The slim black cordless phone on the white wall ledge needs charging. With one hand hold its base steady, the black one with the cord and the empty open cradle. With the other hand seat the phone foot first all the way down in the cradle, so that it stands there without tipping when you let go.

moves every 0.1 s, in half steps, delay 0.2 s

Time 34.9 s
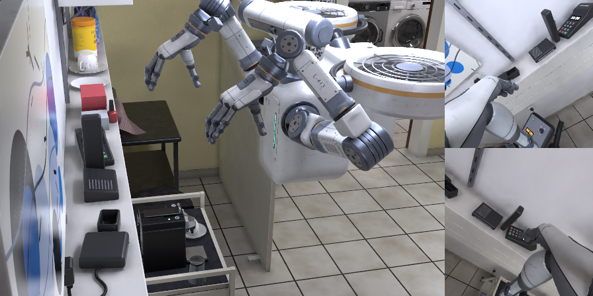C525 R474618589499600499403499477096t515488623i521606624m504606625r487607622l472604602e501586662 L512626534499600499597501522096t515512623i521394624m504394625r487393622l472396602e579624514

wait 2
Li501500500r500511501l500502501
Li502500500m501500500r500542494l502524507
Li502500500m502500500r502563467l506554496
Lr503550448l507560468
Ll505537455
Ll501510466
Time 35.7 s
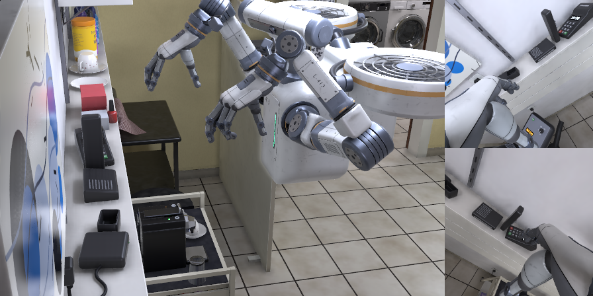C525 R474618589499600499403499477096t515488623i521606624m504606625r487607622l472604602e501586662 L512626534499600499597501522096t515512623i523395624m505394625r488439612l474425609e579624514

Ll500500486
Lr500499495l500499494
hold
Ri501500500r500489501l500498501 Lr500500498
Ri502500500m501500500r500458494l502476507 Lr500500499
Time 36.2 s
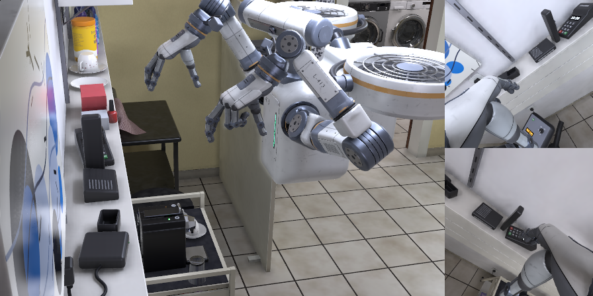C525 R474618589499600499403499477096t515488623i521606624m504606625r487607622l472604602e501586662 L512626534499600499597501522096t515512623i523394624m506394625r490460568l478461561e579624514

Ri502500500m502500500r502437467l506446496
Rm502500500r503451448l507440468
Rl505463455
Rl501490466
Rl500500486
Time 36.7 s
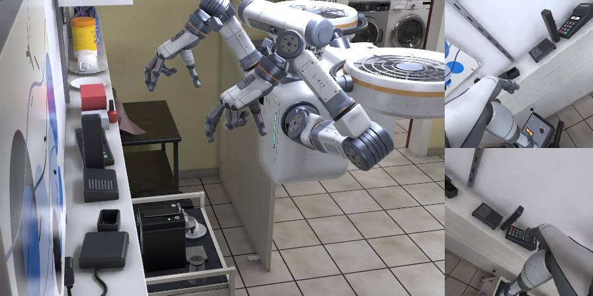C525 R474618589499600499403499477096t515488623i523605624m506606625r489542590l477549596e501586662 L512626534499600499597501522096t515512623i523394624m506394625r490460566l479461560e579624514

Rt500501500i500499500m500499500r500500495l500501494
R498500500498502502500t500511501i500492501m500489500 L497502496500498502500
R494500499494506503500 L493504493503494504500
R488502498487512506500t500507501i501493501m500495500 L486508486505488505500
R481504497481516511500t500504501m500499500 L478512477507484509500
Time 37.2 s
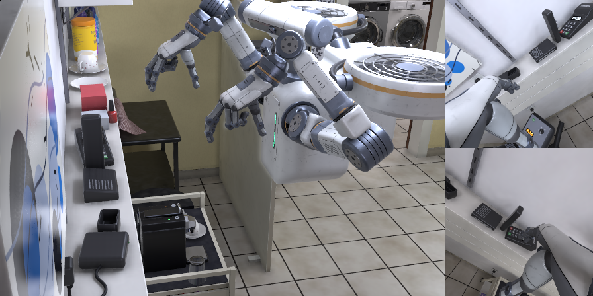C525 R474618589498600498402498478090t515494624i523600625m506600625r490540567l479539560e501586662 L512626533498600500597502524096t515512623i523394624m506394625r490460566l479461560e579624514

R477504495480520513500t500501500i500498500m500499500 L473516472510480511500
R475504494478524514500t500499500 L469518468510476513500
R475504494476524514500t500499500 L469518466510474515500
R475504496476524514500t500499500 L469518466510474515500
R475504496476524514500 L469520466510472515500
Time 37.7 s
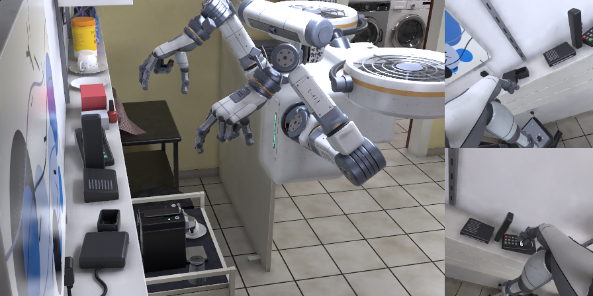C525 R468618587487597482401486497082t515499625i524595626m506596625r490540566l479539560e501585665 L505629527488599507591508541096t515512623i523394624m506394625r490460566l479461560e575631512

R475504496476524514500 L469520468510472515500
R477504493476524514500 L469518468510474513500
R477504493476524516500 L469518466510474513500
R477504493476524516500 L469520466510474515500
R475506494476524514500e491506483 L469520466510474515500
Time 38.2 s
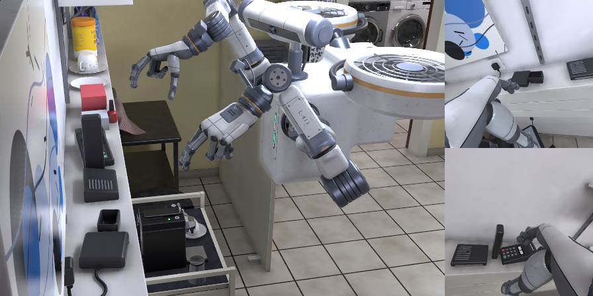C525 R460619585469588465406476523082t515498625i523595625m506596625r490540566l479539560e502585665 L496634518473596512576514563096t515512623i523394624m506394625r490460566l479461560e568643509

R475506494476524514500e487510480 L469518468508474513500
R475506494476524514500 L469520468508474513500
R477506493476524514500 L469520468510474515500
R476506491476524514500 L469520468510474515500
R476506491476524516500 L469520466510474515500
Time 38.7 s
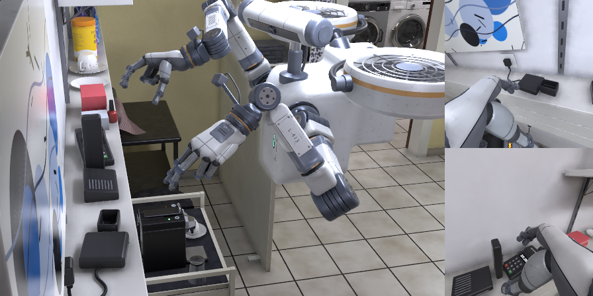C525 R453620583449574455417473549082t515498625i523595625m506596625r490540566l479539560e501586660 L487639509458590512557516581096t515512623i523394624m506394625r490460566l479461560e564652510

R476506491476524516500 L469520468510474515500
R474506492476524514500e480522465 L467520469510474515500
R474506492476524514500e470532464 L467518469510474515500
R476506490476522514500e472534464 L467518471510474515500
R476506490476522516500e474536462 L467520471510474515500
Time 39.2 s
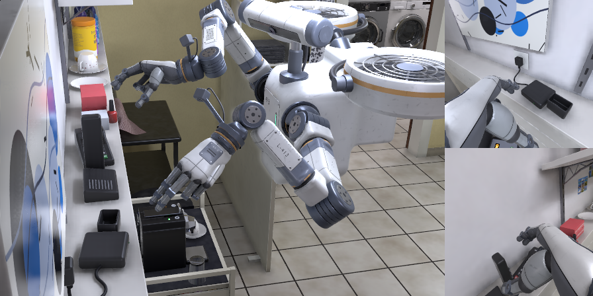C525 R446621581430555454434477572082t515498625i523595625m506596625r490540566l479539560e500588651 L478644500443582509533513593096t515512623i523394624m506394625r490460566l479461560e562657510

R476506490476524516500e476540461 L469520468510474515500
R476506490476524514500e477542459 L469520468510474513500
R474506490476524514500e482544460 L465520471510474513500
R474506488476522514500e485546458 L463520471510474515500
R468512487478520514500e484554460 L460526476508478513500
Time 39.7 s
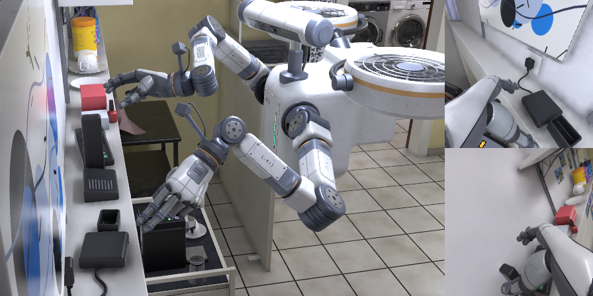C525 R438621578415535461455488588082t515498625i523595625m506596625r490540566l479539560e493599640 L468649491431573502508506599096t515512623i523394624m506394625r490460566l479461560e557659511

R457520484481518511500e482564460 L453530481505484509500
R455524485487512508500e485560466 L454530489
R464522487e487546480 L467522497
R477514493e491530491 L482512501
hold
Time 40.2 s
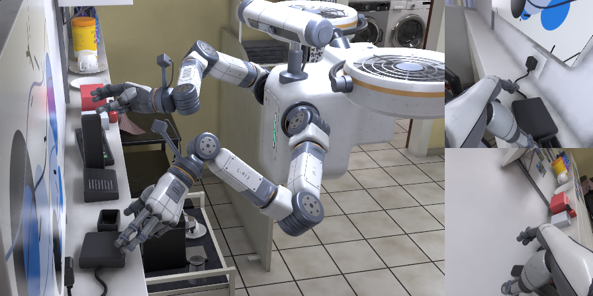C525 R428626575407521471470500595082t515498625i523595625m506596625r490540566l479539560e489614629 L457656485426567495494500600096t515512623i523394624m506394625r490460566l479461560e547665514

hold
hold
R500500498
hold
R500504500t500506500i500493500m500493500 L500504500
R498514500t500511500i500488500m500488500 L500518498
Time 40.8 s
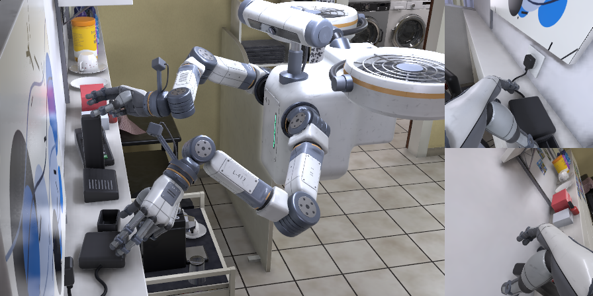C525 R426627574407521470470500595082t515498625i523595625m506596625r490540566l479539560e488617628 L455657485426567495494500600096t515512623i523394624m506394625r490460566l479461560e545666514

R496526499t500510500i500489500m500488500e490520500 L499530496
R495538495t500510500i500489500m500488500e488532498 L495534497
R493544495t500510500i500490500m500489500e491532495 L493532497
R493540497t500509500i500495500m500495500 L494530499
R496528499t500499500i500499500 L496524501
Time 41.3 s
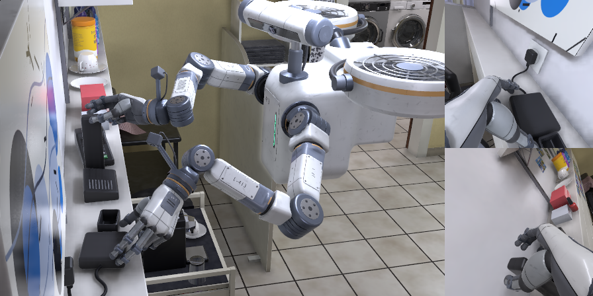C525 R425633573407521470470500595053t515511625i523580626m506580625r490540566l479539560e486621628 L455663485426567495494500600096t515512623i523394624m506394625r490460566l479461560e547667515

Rt501510498i500493499m500493498r500501498l500500498 L498512500
R500504500t500500499i500499500m500499500r500501500l501500500
Rt501513498i500494499m500494499r500500499l500500499 L498506500
Rt499499501i500502501m500502501r500500501l500500501 Lt498499500
Rt500504501i498493501m498492501 L500504500
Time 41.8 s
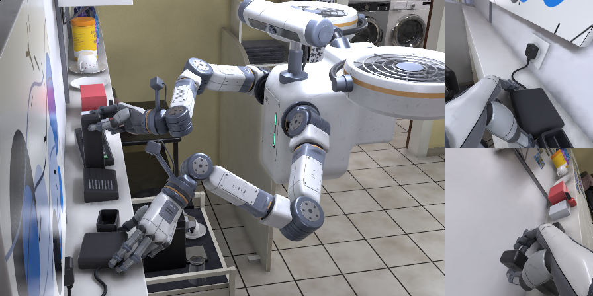C525 R424638573407521470470500595038t516520624i523573625m506573625r490541566l479539559e486625627 L454666484426567495494500600096t516513623i524394624m506394625r490460566l479461560e548669515

Rt501507501i498492501m498491501
Rt501509500i498490499 Lt497497501i500501500
hold
Rt501508499i499494498m500495498 Lt497497501
Rt501513498i499492498m500493497 Lt497497501i500502501
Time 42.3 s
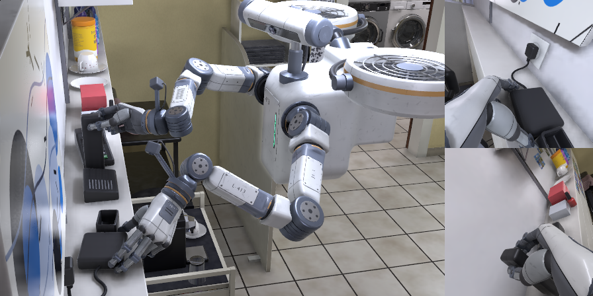C525 R424638573407521470470500595023t516527625i522565626m504565626r490540566l478539560e485625627 L454666484426567495494500600096t516514622i524393624m506394625r490460566l479461560e548669515

Rt501517497i499491498m500492497
Rt502520495i499489498m500492497
Rt502523493i500487497m501491497
Ri500485496m501490496
Li499503500
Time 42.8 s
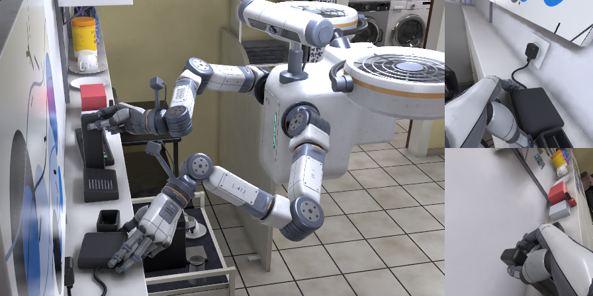C525 R424638573407521470470500595021t516528626i520564626m503563626r490540566l478539560e485625627 L454667484426567495494500600096t515512623i524393624m506394625r490460566l479461560e548669515

hold
Lt499498501i499503501
Li499504502m500501500
R500488498500498500500 Lt500499500i500506502m500505500
R498472500500494500500 Li500505502
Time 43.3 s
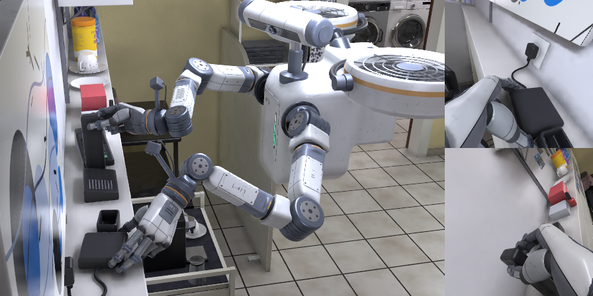C525 R424638573407521470470500595021t517528626i521564627m504563626r490540566l478539560e485625627 L454667484426567495494500600096t515513623i524394624m506394625r490460566l479461560e548669515

R498446500498490502500 Lt500498501m500505500
R501424496498486502500 Lt500484505i499508502l500500499
R507432483498478502500 Lt500467506i498517504m500512501r500500497l501500497
R513462468498468502500 Lt500452503i498525504m500521500
R515486455499462504500 L503504508t500452502i498527504m500523500r500500497l501499497
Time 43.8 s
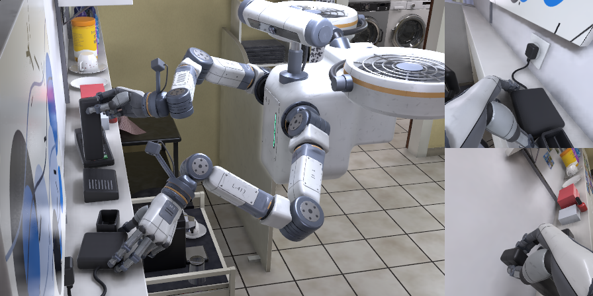C525 R425625572410519462461500592020t516528626i521564627m504563626r490540566l478539560e485619631 L454667484426567495494501600096t516512623i525396625m506397625r490460566l478461559e548669515

R516496449497462505500 L509504517t499456501i498529503m500525499r500500497l501500497
R518500449496462503500 L514504524t498460501r500500497l500500498
R519502451496462503500 L516504526500500500500t498461501i498528503m500524499r500500497l500500498
R519500451497462505500 L513504520t498462502i498526503r500500497l500500498
R518502449497462505500 L506504511t498464502i498525503m500523500l500499498
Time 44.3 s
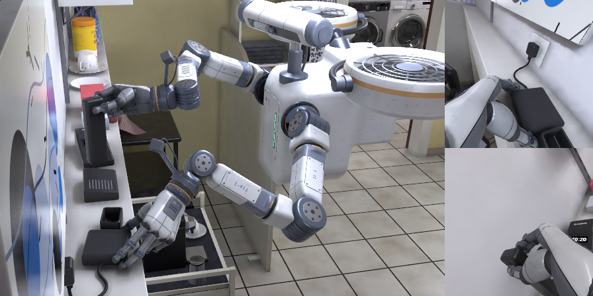C525 R429622560425516436435501576020t516528626i521564627m504563626r490540566l478539560e483615637 L456666487426567495494500600094t517506625i525397625m506397625r490460561l479461555e549670515

R518502449497460505500 Lt497466502i498524503m500522500r500499498l500499498
R518502449496462503500 Lt497466502i498522503m500520500
R518500449496462503500 L499504504t497467503l500499499
R516500449497462505500 Lt497468503i498521503m500519500r499499499l500499499
R514500449497462505500 Lt497469503
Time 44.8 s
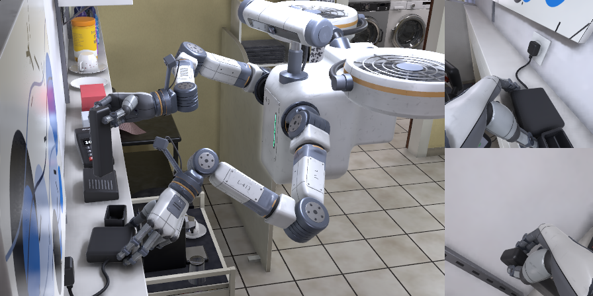C525 R436622545452511413412500548020t516528626i521564627m504563626r490540566l478539560e481617640 L457666490426567495493500600094t516507625i525398625m507398625r491460558l479460552e551670515

R514502449499462504500 Lt497469503i498520503m500518500r500499499
R518500447497462505500e493530493 Lm500519500r500498499
R518500447496462503500e494538485
R518504445496464503500e501536478 Lt496469503e504496497
R519508442497466505500e507534467
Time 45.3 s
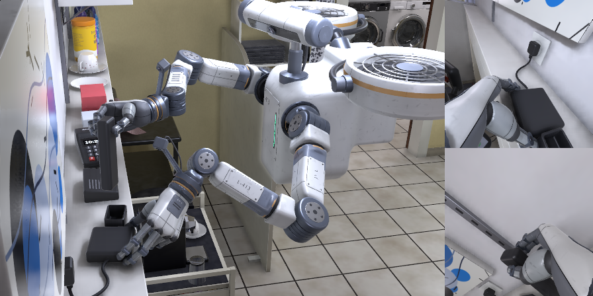C525 R442622529489507401401496511020t516528626i521564627m504563626r490540566l478539560e479623640 L457666490426567495493500600095t516508624i524398625m506398625r490458556l478459551e550670515

R516508449499472504500e511532466
R512506462498480502500
R507504479498488500500
hold
hold
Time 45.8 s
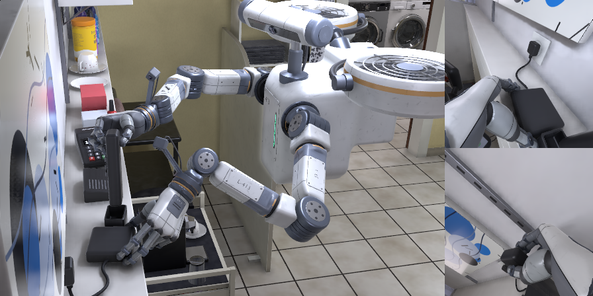C525 R448624516514506401401494485020t516528626i521564627m504563626r490540566l478539560e481631632 L457666490426567495493499600094t516508624i524398625m506398625r490457556l478459551e551669515

R500500500
R497506496500504500500
R498512490500506498500
R500512490498506498500e504536485
R499512494498504498500e502556488
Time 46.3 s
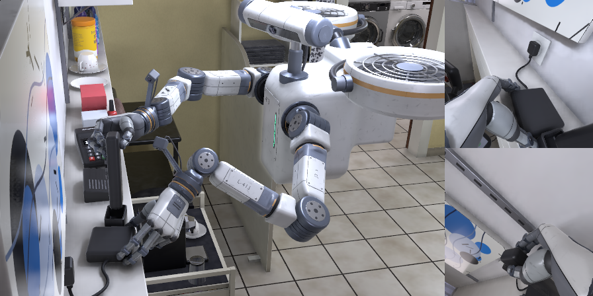C525 R447625515513505401401494486020t516528626i521564627m504563626r490540566l478539560e481632631 L457666490426567495493499600094t516508624i524398625m506398625r490457556l478459551e551669515

R498512500e504564489 Lt496470503i499521503e500504500
R497508507e505564491
R497504509e503546495
R497508507502500500500e503528495
R499508496504498501500e503500493
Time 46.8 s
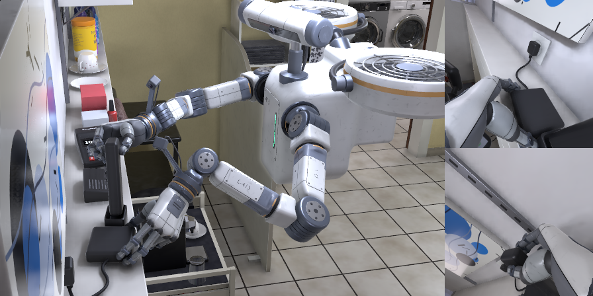C525 R446628515511505401401495489020t516528626i521564627m504563626r490540566l478539560e483645628 L457666490426567496493499600094t515508624i525398625m507398625r490457556l478459551e551669515

R500512486508498501500
R501514482512498500500
R501518482514496502500e508460487 Le500502500
R500518484512496502500e510462488
R496514488510498500500e512474486
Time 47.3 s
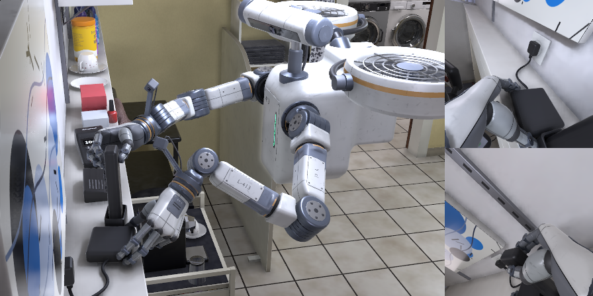C525 R447632512513512402401496487020t516528626i521563627m504563626r490540566l478539560e484645625 L457666490426567496493499600094t515508624i525398625m507398625r490457556l478459551e551669515

R499508494e507488491 Lt496471503
Re502494500
hold
hold
Rt499503499i500499499m500499500
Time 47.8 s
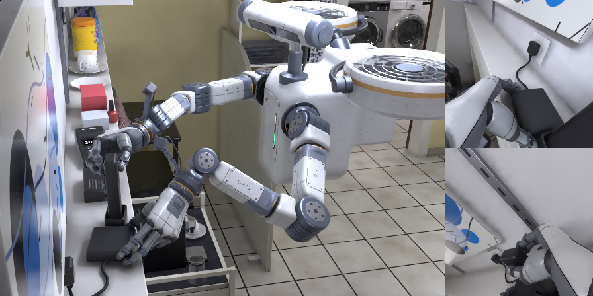C525 R447635510514518403401496485020t517528626i521563627m504563626r490540566l478539560e486639623 L457666490426567496493499600094t515508624i525398625m507398625r490457556l478459551e551669515

R500502500t500501500m500499500
Rt500499500i500501500m500501500
R500500500t500498500i499503501m500503500
Rt500496499i499505500m500505499
Rt499487499i500515499m500516500
Rt499484499i502518499m501519500
